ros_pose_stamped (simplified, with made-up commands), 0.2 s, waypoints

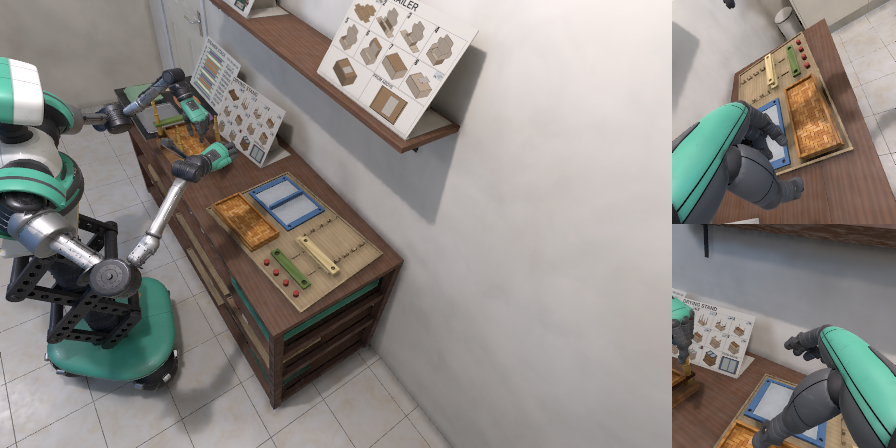R 530 -55 393, 11 64 -76, 84 36 41, 96, tips 15 -12 123, 21 106 124, 4 106 125, -13 107 122, -28 104 102. L 496 197 315, -2 -1 -100, -50 87 1, 26, tips 14 -19 124, 15 -75 126, 6 -43 74, -10 -40 66, -22 -39 60. Base. Camera 416 -1107 1191, 35 60 -72, 91 -39 12
right_pose: {position: {x: 0.5299, y: -0.0554, z: 0.3929}, orientation: {x: -0.467, y: -0.815, z: -0.321, w: 0.119}}
right_gripper: {position: 0.0960}
right_thumb: {thumb_x: 0.0150, thumb_y: -0.0121, thumb_z: 0.1230}
right_index: {index_x: 0.0211, index_y: 0.1057, index_z: 0.1242}
right_middle: {middle_x: 0.0040, middle_y: 0.1064, middle_z: 0.1253}
right_ring: {ring_x: -0.0125, ring_y: 0.1067, ring_z: 0.1216}
right_little: {little_x: -0.0281, little_y: 0.1044, little_z: 0.1022}
left_pose: {position: {x: 0.4955, y: 0.1967, z: 0.3149}, orientation: {x: 0.259, y: -0.966, z: 0.000, w: 0.012}}
left_gripper: {position: 0.0256}
left_thumb: {thumb_x: 0.0145, thumb_y: -0.0187, thumb_z: 0.1243}
left_index: {index_x: 0.0152, index_y: -0.0753, index_z: 0.1257}
left_middle: {middle_x: 0.0064, middle_y: -0.0433, middle_z: 0.0737}
left_ring: {ring_x: -0.0100, ring_y: -0.0404, ring_z: 0.0657}
left_little: {little_x: -0.0215, little_y: -0.0392, little_z: 0.0595}
base: {forward: 0.0000, left: 0.0000, turn_left: 0.000}

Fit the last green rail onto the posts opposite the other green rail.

right_pose: {position: {x: 0.5305, y: -0.0550, z: 0.3926}, orientation: {x: -0.467, y: -0.815, z: -0.321, w: 0.120}}
right_thumb: {thumb_x: 0.0149, thumb_y: -0.0120, thumb_z: 0.1231}
right_index: {index_x: 0.0211, index_y: 0.1056, index_z: 0.1243}
right_middle: {middle_x: 0.0039, middle_y: 0.1063, middle_z: 0.1253}
right_ring: {ring_x: -0.0126, ring_y: 0.1067, ring_z: 0.1216}
left_pose: {position: {x: 0.4961, y: 0.1972, z: 0.3145}, orientation: {x: 0.259, y: -0.966, z: 0.000, w: 0.013}}
left_gripper: {position: 0.0254}
left_thumb: {thumb_x: 0.0146, thumb_y: -0.0188, thumb_z: 0.1243}
left_index: {index_x: 0.0152, index_y: -0.0758, index_z: 0.1256}
left_middle: {middle_x: 0.0064, middle_y: -0.0434, middle_z: 0.0739}
left_ring: {ring_x: -0.0100, ring_y: -0.0404, ring_z: 0.0658}
left_little: {little_x: -0.0214, little_y: -0.0393, little_z: 0.0589}
base: {forward: 0.0176, left: -0.0625, turn_left: 0.029}
